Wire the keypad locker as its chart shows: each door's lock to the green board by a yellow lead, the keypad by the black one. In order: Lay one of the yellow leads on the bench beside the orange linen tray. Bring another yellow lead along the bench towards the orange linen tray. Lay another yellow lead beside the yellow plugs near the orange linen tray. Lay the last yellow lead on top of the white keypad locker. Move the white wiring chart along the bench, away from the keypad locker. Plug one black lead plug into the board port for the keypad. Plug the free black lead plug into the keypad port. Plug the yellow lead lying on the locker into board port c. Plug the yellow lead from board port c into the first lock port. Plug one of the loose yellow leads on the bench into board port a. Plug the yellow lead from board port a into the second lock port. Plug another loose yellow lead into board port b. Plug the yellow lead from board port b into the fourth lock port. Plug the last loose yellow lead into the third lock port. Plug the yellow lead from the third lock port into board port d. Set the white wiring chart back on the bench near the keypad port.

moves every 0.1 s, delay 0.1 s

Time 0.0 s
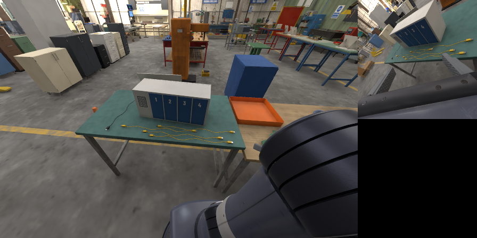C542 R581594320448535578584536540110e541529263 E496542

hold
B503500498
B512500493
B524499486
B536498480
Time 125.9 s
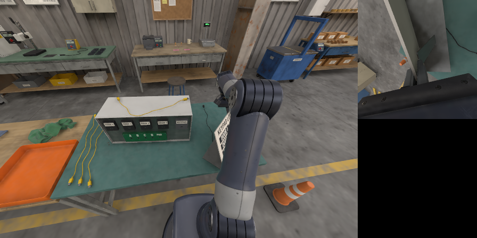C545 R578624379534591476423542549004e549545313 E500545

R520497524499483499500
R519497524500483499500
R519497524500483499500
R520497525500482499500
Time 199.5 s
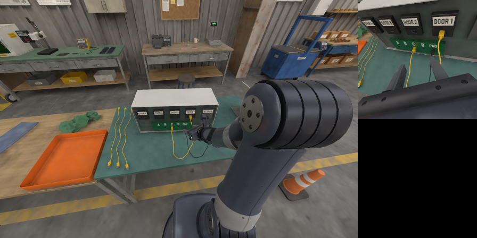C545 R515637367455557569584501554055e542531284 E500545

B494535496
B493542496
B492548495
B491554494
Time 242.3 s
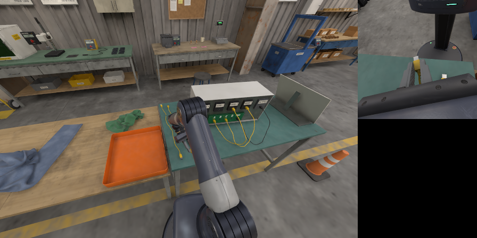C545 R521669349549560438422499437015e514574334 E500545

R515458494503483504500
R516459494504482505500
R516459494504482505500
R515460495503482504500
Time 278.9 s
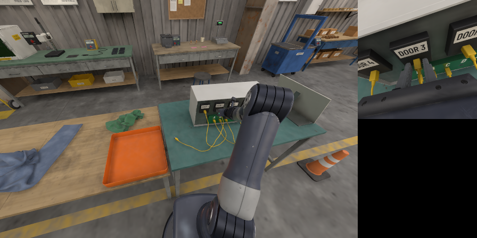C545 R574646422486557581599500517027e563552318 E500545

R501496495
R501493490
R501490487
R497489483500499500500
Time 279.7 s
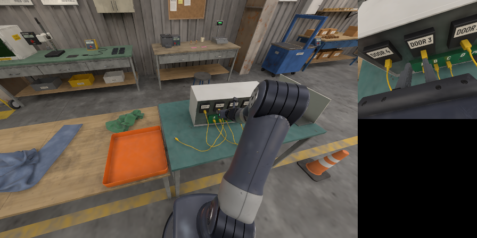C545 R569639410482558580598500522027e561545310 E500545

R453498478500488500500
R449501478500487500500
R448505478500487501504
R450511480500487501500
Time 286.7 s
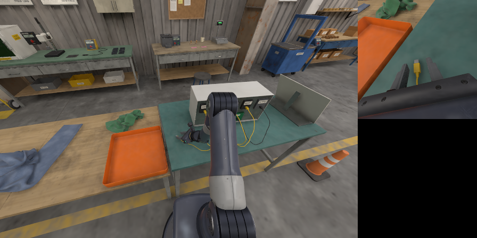C545 R499682389432557546557500582046e541569337 E500545

R497498492
R499500495
hold
hold
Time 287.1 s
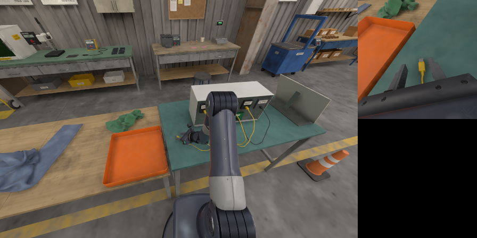C545 R498682387432557546557500582049e540567335 E500545

R500499499500500500484
R500501500500501500500
R500504502500502500500
R500505502500502500500
R500504502500502500500
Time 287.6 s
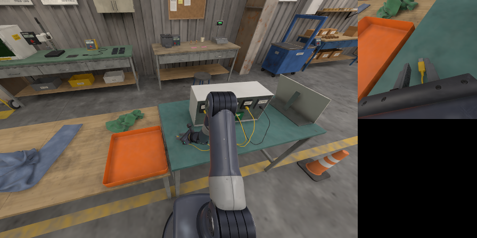C545 R498683387433557547558500582033e539568336 E500545

R500504502501502500500
R500504502500502500500
R500505501
R501505500
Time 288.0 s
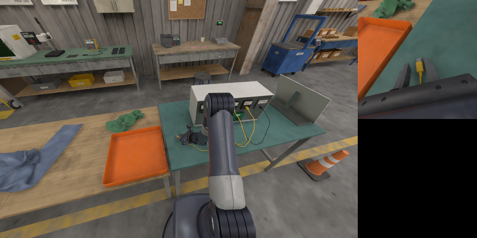C545 R498685388435557549560500580033e538570337 E500545

R501505499
R500505499
R500505499
R500505500
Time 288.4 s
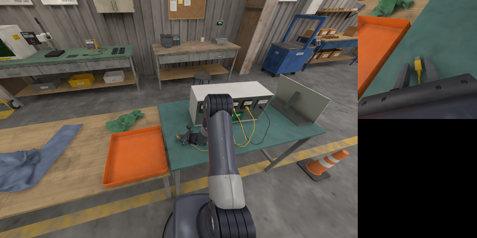C545 R498688389435557549560500580033e538572339 E500545

R501505500
R500499499
hold
hold
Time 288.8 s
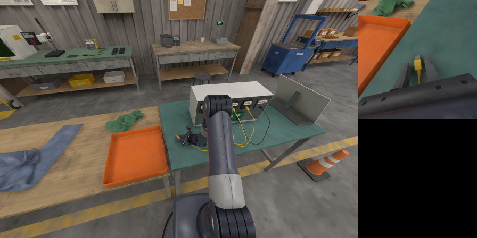C545 R498688389434557549560500580033e538573339 E500545

hold
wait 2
R501499500501500500467
hold
hold
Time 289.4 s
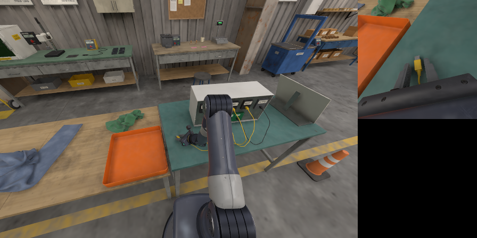C545 R498688389435557550560500580027e538573339 E500545

hold
hold
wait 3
R500494499
R501488499
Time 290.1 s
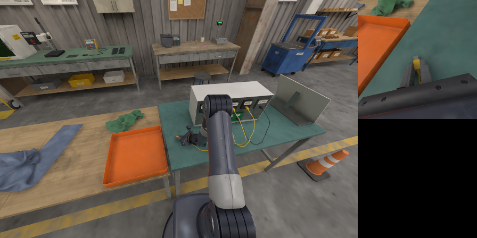C545 R498688389435557550560500580015e538573339 E500545

R504481498500501500500
R508474496500502500500
R515468492500503500500
R522464488500504500500
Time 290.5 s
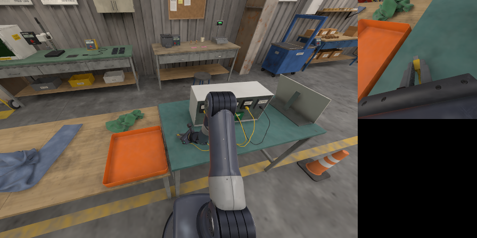C545 R499681388435557551562500579015e539566335 E500545

R529464483500506501500
R535466480500507501500
R538469478500508500500
R539470477500509500500
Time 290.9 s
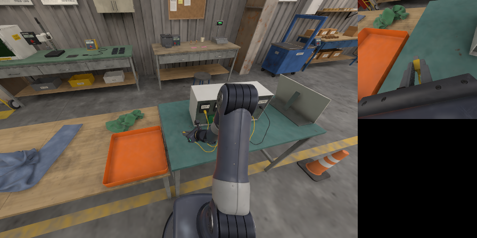C545 R511666382440557556568500573015e546553323 E500545

R540472479500509500500
R542476483500508500500
R545481488500508500500
R548487493500509500500
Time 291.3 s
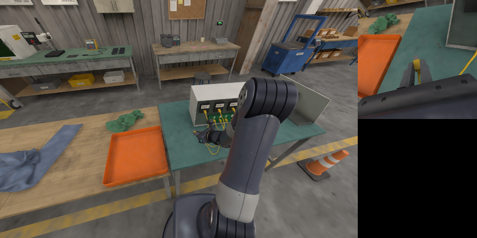C545 R529654374447557563577500564015e554542308 E500545

R550493500499509500500
R554497505500509500500
R555500507500509499500
R556501507500509499500
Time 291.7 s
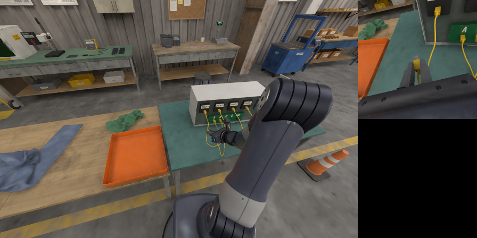C545 R550650374456557569585501553015e562540302 E500545

R556501507500509500500
R556501508500509500500
R553503510500509499500
R550505513500509499500
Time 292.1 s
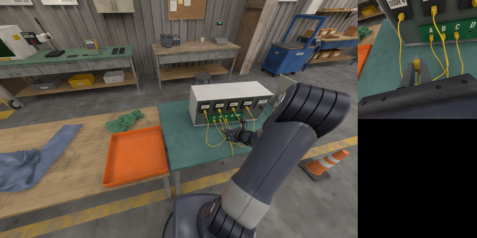C545 R574651378465557574591501542015e572543301 E500545

R544510518500509500500
R539515524500509500500
R530520530500509499500
R524523535500509499500
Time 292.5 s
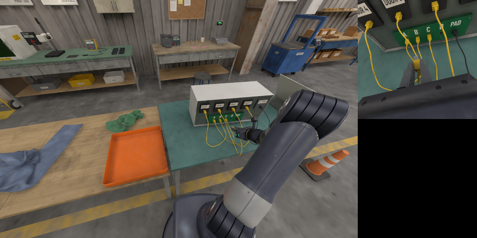C545 R594655387475557578595501530015e581550306 E500545

R516522538500508500500
R511519537500506500500
R505515536500504499500
R502510533501503499500
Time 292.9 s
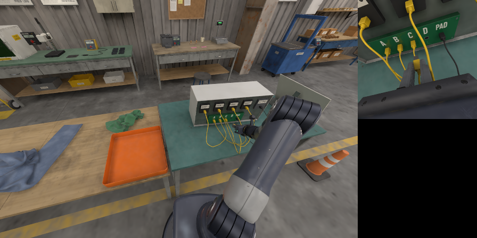C545 R602665403484558580598501519015e584561317 E500545

R502507528
R503506523
R506507516
R508509510
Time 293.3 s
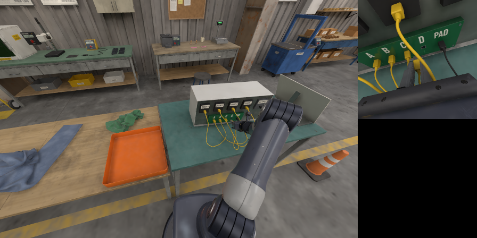C545 R603669416486557581599500517015e584569324 E500545

R510509506
R509507503
R507505501
R504503500
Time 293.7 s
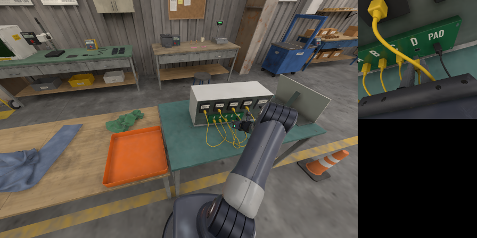C545 R607673419486557581599500517015e586574326 E500545

R502501499
hold
hold
hold
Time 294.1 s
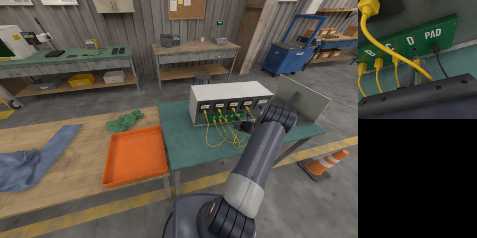C545 R608674420486557581599500517015e587576327 E500545

hold
hold
R499499499
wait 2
R499499499
hold
R499499500
R499499502
R499499504
R499498505
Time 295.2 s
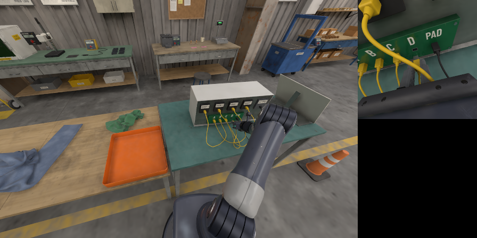C545 R608674420486557581599500517015e587576327 E500545

R499498505
R499498504
R499498505
R499498505
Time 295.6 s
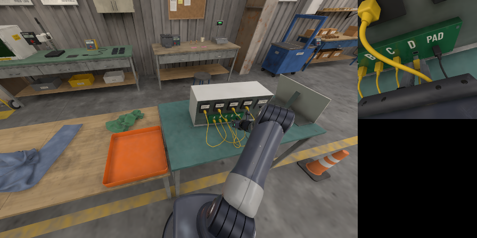C545 R607674422486557581599500517015e586576328 E500545

R499499505500501500500
R499499505
R499499505
R499499505
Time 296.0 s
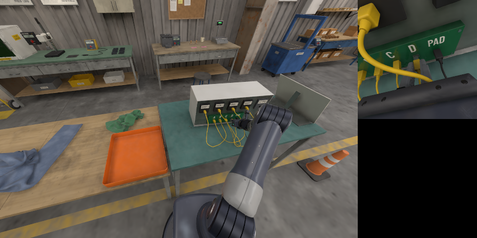C545 R607674425487557581599500516015e585577329 E500545

R498499505
R498499506
R498499507
R498499509
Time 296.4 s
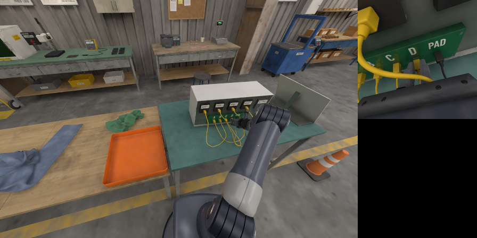C545 R607673427487558581599500516015e585578330 E500545

R498500510
R498500509
R498499507
R499499506
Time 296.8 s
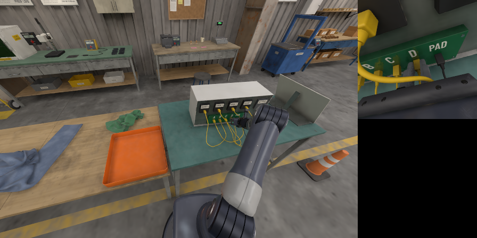C545 R607673428487558581599500516015e585579331 E500545

R499499504
R499499502
R499499499
R499499497
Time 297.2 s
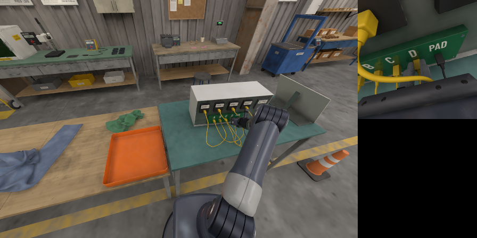C545 R607673428487558581599500516015e585579330 E500545

hold
hold
R499499497500499500512
hold
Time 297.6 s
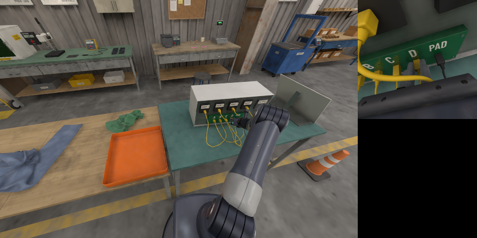C545 R607673428487557581599500516015e585579330 E500545

hold
R500499499
R500499499
R500498496
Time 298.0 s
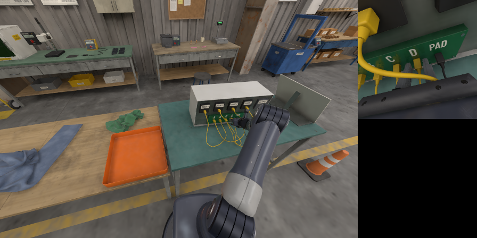C545 R607674427487557581599500517027e585579330 E500545

R501496491
R503495484
R504493475
R505492466
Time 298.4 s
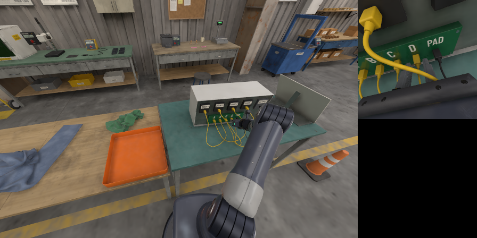C545 R608672422487557581599500516027e586576328 E500545

R506492458
R507492452
R507492448
R506489449
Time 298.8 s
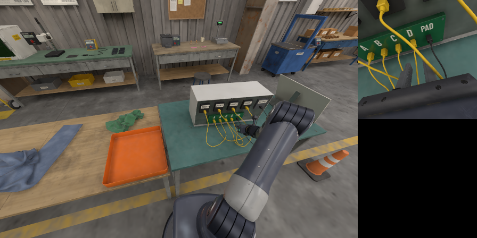C545 R611669404487557581599499516027e589568319 E500545

R504486453
R502483460
R501481468
R499482479
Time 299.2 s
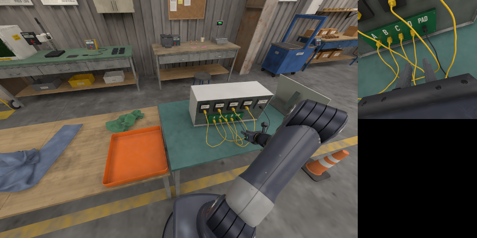C545 R614663385487557581599499516027e590558308 E500545

R499484487
R499490494
hold
hold
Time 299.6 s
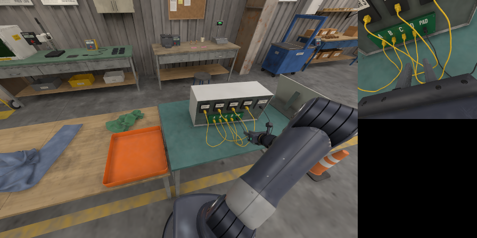C545 R614657381487557581599499516027e588553302 E500545

hold
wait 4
R500498500499501501500
R499496501499503502500
R499493501498506503500
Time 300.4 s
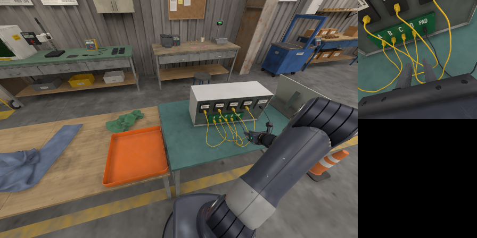C545 R614657381487558581599501515027e588552302 E500545

R499490502497509504503
R498486502497513506500
R498483503497515507500
R498481503497516507500
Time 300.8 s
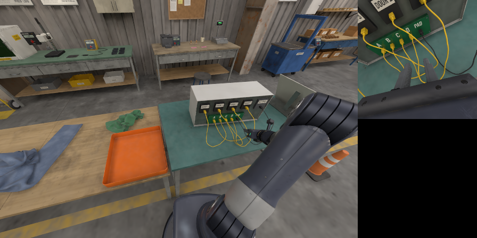C545 R613652382495561579600509499030e583549301 E500545

R498481503497517507504
R498481503498518507500
R498481503500518507500
R498480504501517507500
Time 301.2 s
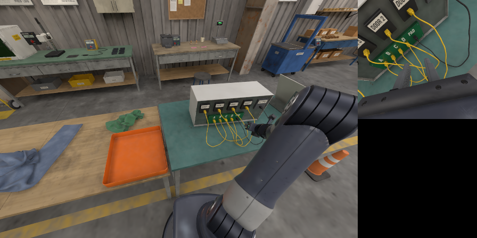C545 R613644383509564577595519474034e574542297 E500545

R498480503502517507504
R499481503503517507500
R499481503503517507500
R499481504504517506500
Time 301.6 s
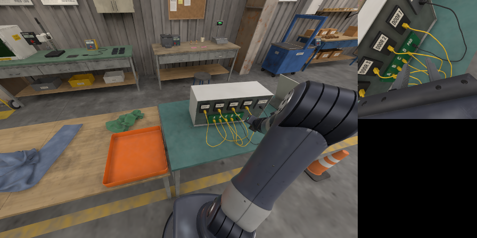C545 R612636385521563574582530451038e567538294 E500545

R498481504505517506503
R498481503506517507500
R498481503507516507500
R499482503507516506500
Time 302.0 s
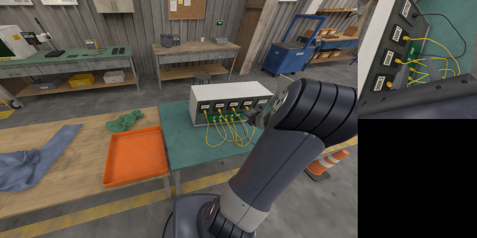C545 R611628386533561572564542435041e561535291 E500545

R499482504507516506503
R498483504507515507500
R497485504507515507500
R496488506505515506500
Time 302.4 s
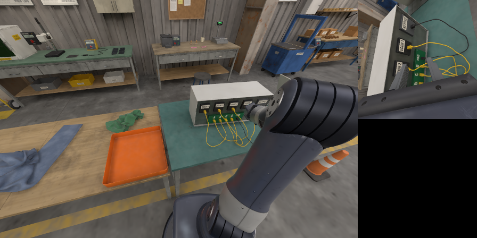C545 R610621388544557569542555428044e557534289 E500545

R496490507504515506500
R494493508503515508500
R492494507502515509503
R490495508502516509500
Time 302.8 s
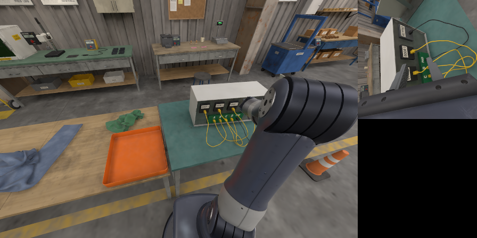C545 R608617391552560561518562424044e554534290 E500545

R490495508502516509500
R490495508502516509500
R490494508503516509500
R490494509503516509500
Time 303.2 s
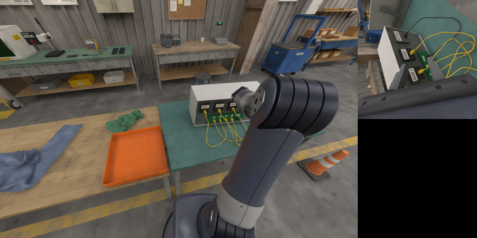C545 R603615395557566549491565424047e552535294 E500545

R491494509502517509503
R491494508502517509500
R490494508503516509500
R490494508503516509500
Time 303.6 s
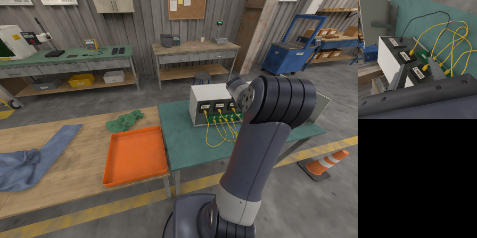C545 R599613399558573537463564432050e551538300 E500545

R489494508502516509500
R489494508502516509500
R490494508503517509503
R490494509503517509500
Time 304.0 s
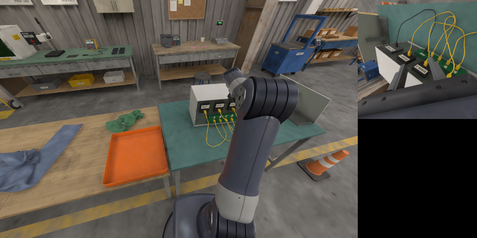C545 R594610402555580525439559446050e550541306 E500545

R489494509503516509503
R489494508502516509500
R490494508502516509500
R490494507502514508500
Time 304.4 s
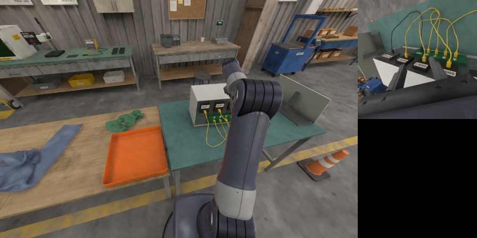C545 R589608406548586514421550466053e550546314 E500545

R491495506502512506500
R493496504502509505500
R495498502501506504500
R498498500
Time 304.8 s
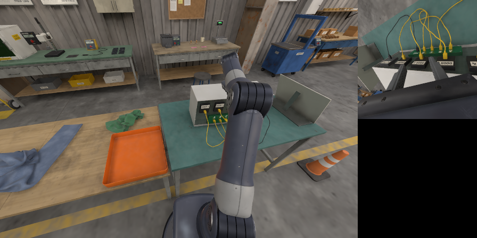C545 R585606409542590509412543481053e550551320 E500545

R500499500500501500500
hold
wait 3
R501499498
hold
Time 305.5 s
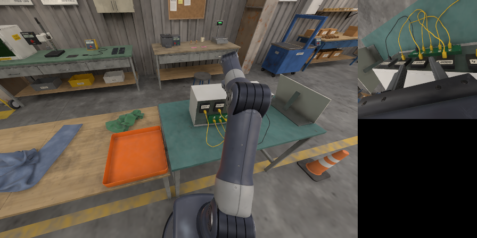C545 R585606410542591508411542482053e551552321 E500545

R501498498
hold
R500499498
hold
B500499500
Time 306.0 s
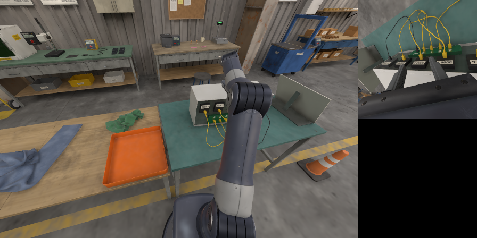C545 R585606409542591508411542482053e551551321 E500545

B502494500
B504488501
B506481501
B507476501
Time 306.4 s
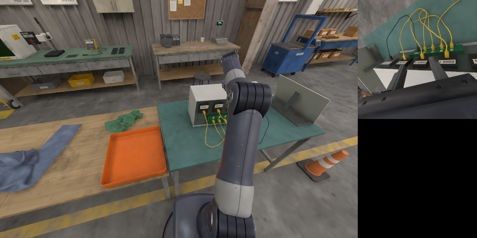C545 R585605409542591508411542482053e550551320 E500545

B509470502
B511464503
B512458503
B513453502
